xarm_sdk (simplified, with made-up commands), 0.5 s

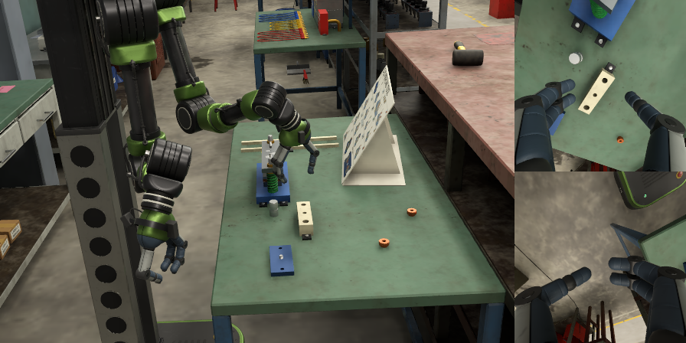R 161 -575 152, 1 1 -100, 42 91 1, 22, tips 0 -20 130, 12 19 130, -12 19 130. L 444 -71 132, 0 1 -100, 89 45 0, 72, tips 0 45 146, 12 -44 147, -12 -44 147. Base. Camera 405 -1564 822, -4 91 -41, 100 2 -6
right.set_servo_cartesian([160.5, -575.5, 152.4, 179.4, 0.1, 155.1])
right.set_gripper_position(149)
right.move_thumb(0.0, -20.2, 129.5)
right.move_index(11.5, 18.8, 130.0)
right.move_middle(-11.5, 19.3, 130.4)
left.set_servo_cartesian([443.6, -71.1, 131.9, 179.9, -0.9, 116.7])
left.set_gripper_position(483)
left.move_thumb(0.0, 45.1, 145.6)
left.move_index(11.5, -43.6, 146.5)
left.move_middle(-11.5, -43.6, 146.5)
base.move(0.0, 0.0, 0.0)

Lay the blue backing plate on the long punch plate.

right.set_servo_cartesian([159.0, -576.3, 151.5, 179.7, 0.0, 155.0])
right.set_gripper_position(148)
right.move_thumb(0.0, -19.8, 129.2)
right.move_index(11.5, 18.9, 129.4)
right.move_middle(-11.5, 19.6, 130.2)
left.set_servo_cartesian([416.4, -221.8, 92.0, 180.0, -0.3, 100.7])
left.set_gripper_position(486)
left.move_thumb(0.0, 45.4, 145.6)
left.move_index(11.5, -43.7, 146.6)
left.move_middle(-11.5, -43.7, 146.6)
base.move(0.1, 0.0, 0.0)
